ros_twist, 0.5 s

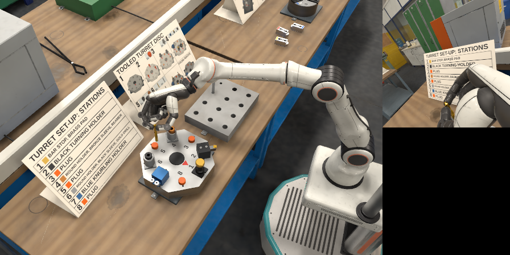R 765 335 223, -11 84 -54, 99 12 -2, 0, tips 24 52 154, 26 78 156, 9 64 89, -14 60 80, -31 59 72. Base. Camera 329 1000 1223, 25 -57 -78, -92 -40 -1

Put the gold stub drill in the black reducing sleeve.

twist: {linear: {x: 0.014, y: 0.093, z: -0.037}, angular: {x: 0.00, y: -0.01, z: 0.17}}
gripper: {position: 0.000}
thumb: {thumb_x: 0.000, thumb_y: 0.000, thumb_z: 0.000}
index: {index_x: 0.000, index_y: 0.000, index_z: 0.000}
middle: {middle_x: 0.000, middle_y: 0.000, middle_z: 0.000}
ring: {ring_x: 0.000, ring_y: 0.000, ring_z: 0.000}
little: {little_x: 0.000, little_y: 0.000, little_z: 0.000}
cmd_vel: {linear: {x: 0.000, y: 0.000}, angular: {z: 0.000}}
